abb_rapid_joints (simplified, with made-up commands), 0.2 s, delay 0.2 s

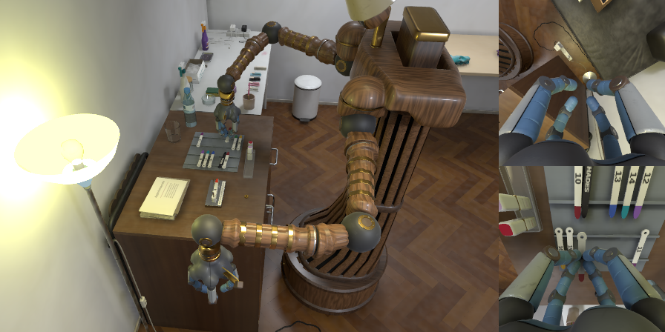R joints 40 93 -104 110 88 -76 113, 630 -128 925, 0 1 -100, 73 -68 0, 10, tips 0 -15 178, 15 2 178, 1 15 177, -16 -2 178. L joints 93 83 -82 87 83 -98 -87, 502 780 1018, 0 0 -100, -17 99 0, 33, tips 0 26 179, 26 0 179, 0 -26 178, -27 0 179. Torso joints 321. Base. Camera 311 1361 2062, 10 -74 -67, -99 -14 0
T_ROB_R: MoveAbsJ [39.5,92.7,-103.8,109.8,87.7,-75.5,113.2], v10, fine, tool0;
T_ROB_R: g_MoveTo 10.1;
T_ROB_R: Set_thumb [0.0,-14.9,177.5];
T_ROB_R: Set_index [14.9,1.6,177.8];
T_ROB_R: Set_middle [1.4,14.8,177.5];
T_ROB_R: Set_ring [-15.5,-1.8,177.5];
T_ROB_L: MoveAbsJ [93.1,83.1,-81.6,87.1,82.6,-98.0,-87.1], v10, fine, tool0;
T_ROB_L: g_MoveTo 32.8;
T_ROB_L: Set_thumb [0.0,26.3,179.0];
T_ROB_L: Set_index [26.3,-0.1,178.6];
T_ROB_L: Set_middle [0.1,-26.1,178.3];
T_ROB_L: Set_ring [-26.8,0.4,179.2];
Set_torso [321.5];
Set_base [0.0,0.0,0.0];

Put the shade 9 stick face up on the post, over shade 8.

T_ROB_R: MoveAbsJ [31.6,94.5,-100.5,107.2,91.6,-78.3,117.4], v300, fine, tool0;
T_ROB_R: g_MoveTo 0.0;
T_ROB_R: Set_thumb [0.0,-10.9,175.4];
T_ROB_R: Set_index [8.3,0.3,174.4];
T_ROB_R: Set_middle [0.3,8.5,174.3];
T_ROB_R: Set_ring [-8.9,-0.5,174.1];
T_ROB_L: MoveAbsJ [93.0,83.2,-81.5,87.0,82.7,-98.1,-87.1], v10, fine, tool0;
T_ROB_L: g_MoveTo 32.9;
T_ROB_L: Set_thumb [0.0,26.2,179.0];
T_ROB_L: Set_index [26.4,0.0,178.6];
T_ROB_L: Set_middle [0.0,-26.2,178.3];
T_ROB_L: Set_ring [-26.7,0.4,179.2];
Set_torso [319.8];
Set_base [-0.2,0.0,0.0];
